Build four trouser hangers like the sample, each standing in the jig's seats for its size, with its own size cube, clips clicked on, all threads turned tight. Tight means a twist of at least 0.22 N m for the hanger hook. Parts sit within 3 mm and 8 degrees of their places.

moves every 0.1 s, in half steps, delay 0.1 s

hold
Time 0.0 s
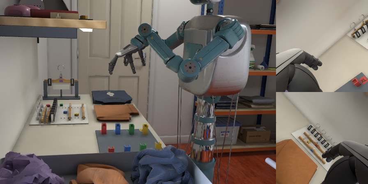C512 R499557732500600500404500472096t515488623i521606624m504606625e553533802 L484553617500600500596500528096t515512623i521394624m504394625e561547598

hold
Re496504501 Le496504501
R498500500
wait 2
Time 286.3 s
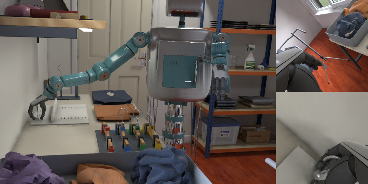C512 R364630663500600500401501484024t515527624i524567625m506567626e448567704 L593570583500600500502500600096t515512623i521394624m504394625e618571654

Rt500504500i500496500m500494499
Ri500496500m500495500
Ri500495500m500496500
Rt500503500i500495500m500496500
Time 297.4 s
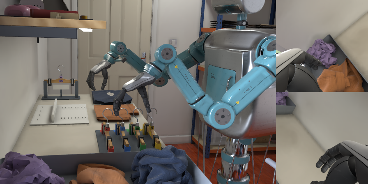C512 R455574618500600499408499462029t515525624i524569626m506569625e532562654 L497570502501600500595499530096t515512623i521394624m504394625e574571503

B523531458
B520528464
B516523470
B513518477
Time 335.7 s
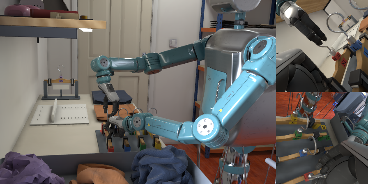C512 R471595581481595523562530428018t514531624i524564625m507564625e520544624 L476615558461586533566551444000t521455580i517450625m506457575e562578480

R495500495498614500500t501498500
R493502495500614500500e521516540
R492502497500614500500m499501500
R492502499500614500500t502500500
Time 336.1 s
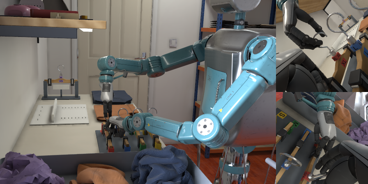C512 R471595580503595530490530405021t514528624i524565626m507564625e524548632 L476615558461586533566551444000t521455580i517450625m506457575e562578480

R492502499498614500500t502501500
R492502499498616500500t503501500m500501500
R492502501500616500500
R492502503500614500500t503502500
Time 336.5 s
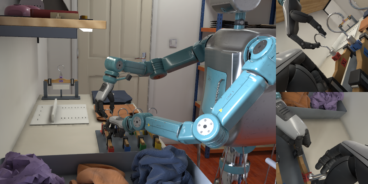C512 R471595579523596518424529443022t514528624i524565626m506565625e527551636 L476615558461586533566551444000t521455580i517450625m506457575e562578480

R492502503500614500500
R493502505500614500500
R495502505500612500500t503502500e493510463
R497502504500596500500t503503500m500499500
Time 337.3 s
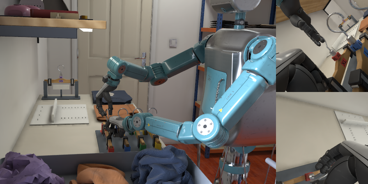C512 R469595579521596479431529566023t512527625i524565626m507566626e526557625 L476615558461586533566551444000t521455580i517450625m506457575e562578480

hold
Rt509506499m498497500
Rt510506499m498497500
Rt510507499
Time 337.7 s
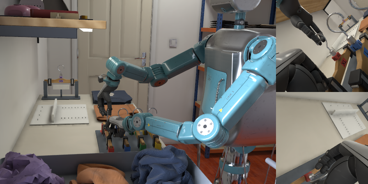C512 R469595580517596477443529577023t512527625i524565626m508566625e526557622 L476615558461586533566551444000t521455580i517450625m506457575e562578480

Rt511507499m498497499 Li500497500
Rt511508498
R498502500500490498500t512503498i500504500m497502499
R498502498500466498500t512502498
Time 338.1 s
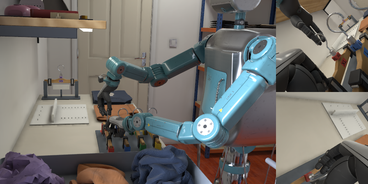C512 R469595580517596477442528577022t513527625i524565626m507565626e526557622 L476615558461586533566551444000t521455580i517450625m506457575e562578480

R498500498500444498500m498503499 Li499497500
R498494498500426498500t509501499m498503500
R498482496500414500500m499504500e499478540 L502502500
R499470494500406500500t501500500m500503501e495470541 L506474501
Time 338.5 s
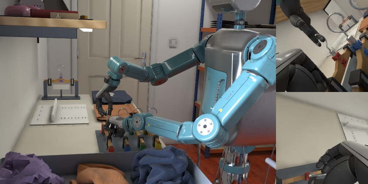C512 R470595579525596485419529551025t522528623i524569626m505567624e527556627 L476615558461586533566551444000t521455580i517450625m506457575e562578480

R501460494500410500500t494498501i500498500m502501501 L529456508
R503456496498422500500t493507499i500493498m502495499 L565456518i500499500
R504464498498430500500t492498501i500498500m502499500 L581482520i500501500
R506482497500432498500t496505499i500496499m501497499 L567510516i500501500
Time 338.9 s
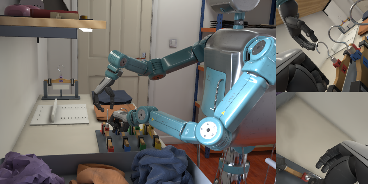C512 R470588579529596502404529494025t519528624i524566625m506569625e526550634 L482609560462587532566550444000t521456580i517451625m506457575e566581479

R514496500500434498500t500517495i499491498m500491497 L540526511
R531502504500434500500t499502500i500499500m500499500 L519528506
R550502510500434500500t499494502i500504501m500501501 L506526501
R564500512500434500500 L502524498
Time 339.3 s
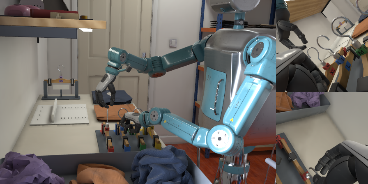C512 R473585580525596516418529450006t516539621i523559624m506562623e527549638 L492612562462587532566550444000t521456580i517452625m506457575e575586480

R564500512500434498500m500502501 L502522498
R558500511500432498500 L504520498
R541500509500432498500 L503520496
R523502505500434498500
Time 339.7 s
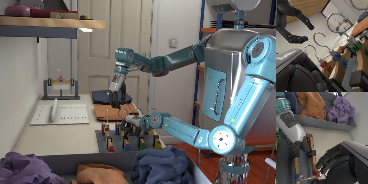C512 R484585582516596524446529421023t515528624i523566625m507566625e531549645 L492615562462586533566550444000t521456580i517452625m506457575e576586480

R509516505500434500500 L502520498
R502542504500434500500 Li500503499
R500554502500472500500
R496546499500540498500 Li501504499
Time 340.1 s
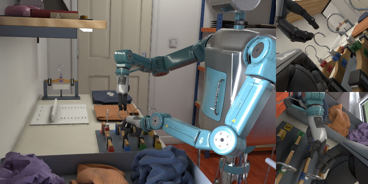C512 R488589583501596529494529405023t515528625i523566625m507566625e531549645 L493615562461586533565551445000t521455580i517450625m506457575e576587480

R492528497500592500500
R492512499500612500500 Li501505498
R492502501500614500500
R492500501500614500500 Li501506498
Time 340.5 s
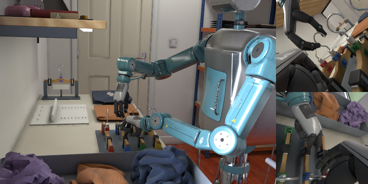C512 R488595583515596525450530419023t515528625i523566625m507566625e534553647 L493615562461586533565551445000t521455580i517450625m506457575e576587480

R492502501500614500500e502514488 Li501508497
R492502503500614500500
R493500505500614500500t501500500 Li501506498
R495500505500614500500 Li501506498
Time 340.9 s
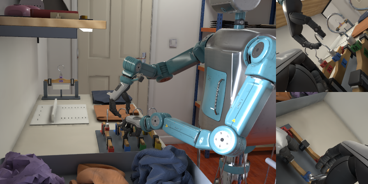C512 R487595583529596506407530480024t514527625i523566625m507567625e535557645 L493615562461586533565552445000t521455580i517450625m506457575e576586480

R497502504500614500500e489518457
R497502504500614500500t502500500e476494469 Li501507497
R496498502502562502500e468454502 Li501508497
R498494498502472500500e476436535
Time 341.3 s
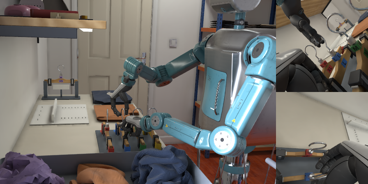C512 R487595583524595483422530555024t514527625i523566625m507567625e533560637 L493615562461586533565551445000t521455580i517450625m506457575e576587480

R499482496500404498500t502501499
R503466496500380498500 L502520498
R503456494500374500500t499500500
R503458496498374500500e502458534 Li502509497
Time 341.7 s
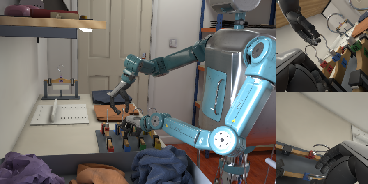C512 R487592583529596496405529514023t516528624i523566625m507567625e531549645 L493615562461586533565552445000t521455580i517450625m506457575e576587480

R504472498498376498500
R506486499500376498500
R506496499500376500500 Li501509497
R504500501500376500500
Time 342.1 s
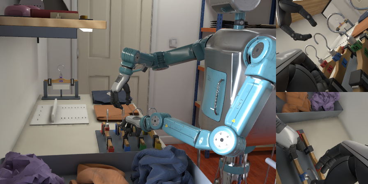C512 R488585583522595521430530435024t515527624i523566625m507567625e531542650 L492615562461586533565552445000t521455580i518451625m506457575e576587480

R504502503500376498500 Li501509497
R504502503500376498500
R503500506500376500500
R503500506500374500500
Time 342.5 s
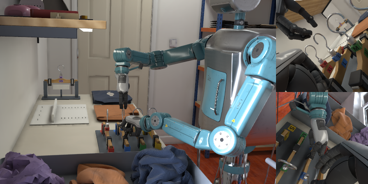C512 R488585584498595530506530405024t515527624i523566625m507567625e528541647 L492615562461586533565551445000t521456580i517452624m506457575e576587480

R501502506500374500500 Li501507497
R499506506500376500500e477486463
R497520508500376500500 Li501506498
R497540506500376500500 Li501506498
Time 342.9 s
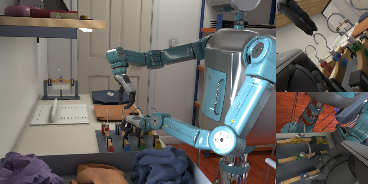C512 R488586584476596517578530445024t515527624i523566625m507567625e523539639 L492615562461586533565551445000t521456580i517453624m506457575e576587480

R497542504500402500500e491496477
R496524502500450500500
R498506502500486500500
hold
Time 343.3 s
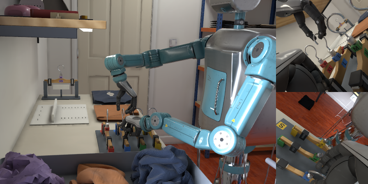C512 R487592585471596499595529505024t515527624i523566625m507567625e521538635 L492615562461586533565551445000t521456580i517452624m506457575e576586480

hold
R499510496500550502500
R503520494500600502500
R503518494500622500500
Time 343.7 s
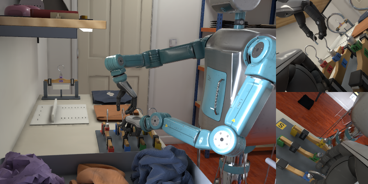C512 R487593585470595502595530494024t515527624i523566625m507567625e522539635 L492615562461586533565551445000t521456580i517452625m506457575e576586480

R501508494500624500500e521512538
R497500492500624500500
R497500492500624500500
R495500495498624500500
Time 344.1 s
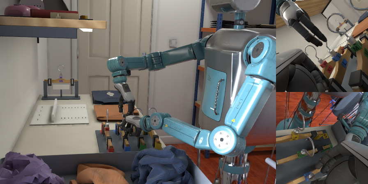C512 R488595584482595525556531423024t514527624i523566625m507567625e526542642 L492615562461586533565551445000t521456580i517452625m506457575e576586480

R493500495498624500500t501501500
R493500495498624500500
R494500497500624500500
R492500499500626500500
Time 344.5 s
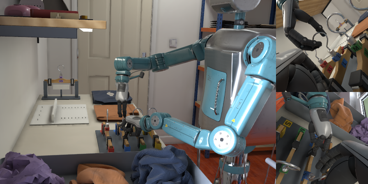C512 R488595583507595529475530408025t514527625i523566625m507567625e531544649 L492615562461586533565551445000t521456580i517452625m506457575e576586480

R492502499500626500500e504508503 Li501507497
R492502501500624500500
R492500503500624500500t502502500m499499500
R492500503498626500500 Li501508496
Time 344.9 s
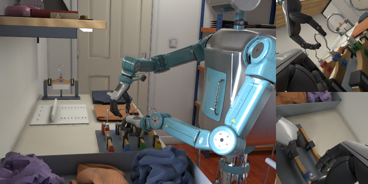C512 R488595583527595513413530461024t514527625i523566625m507567625e532546649 L493615562461586533565552445000t521456580i517452625m506457575e576587480

R495502505500626500500 Li501507497
R497500506500626500500t502501499m500499500 Li501506498
R499500506502608500500e483504462 Li500504499
R500498500502526500500 Li501506498
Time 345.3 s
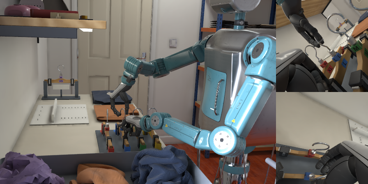C512 R487595583526595486415530544023t515528625i523566625m506567626e531552642 L493615562461586533565552445000t521455580i517451625m506457575e576587480

R499490496502436500500e497466527 Li502509496
R501476496500388498500e504460544 Li502510496
R501460494500376498500t500499501e507464539
R503456494500374498500t499499501e508472531 Li501508497
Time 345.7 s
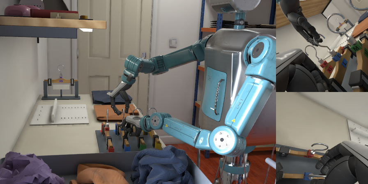C512 R487592583529596493408529524022t516528624i523566625m506566626e529546645 L492615562461586533565552445000t521455580i517451625m506457575e576587480

R505464495500376500500 Li501508497
R506480499500376500500 Li501509497
R506492499500376500500m500501500 Li502511496
R504500501500376498500 Li502510496
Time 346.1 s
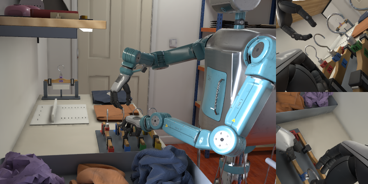C512 R488585582524595518423530443024t516527625i523566625m506566626e531541650 L493615562461586533565552445000t521455580i517452625m506457575e576586480

R504502503500376498500
R504502503500376500500
R505502505500374500500
R503500506500374500500e476488467 Li501509496
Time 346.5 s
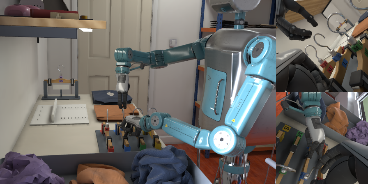C512 R489585583501595530495530405024t515527625i523566625m506567626e528540648 L492615562461586533565552445000t521455580i518452625m506457575e576586480

R503500506500376500500
R501504508500376500500e475482463
R497510508500376500500 Li502511496
R495528507500376500500
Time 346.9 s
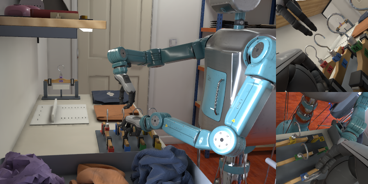C512 R489585584477595520572530437024t515527625i523566625m506567626e524537641 L492615562461586533565552445000t521455580i517452625m506457575e576587480

R497546504500392500500
R498548500500474500500 Li501510496
R499536496500564500500
R501520496500614500500e518516530
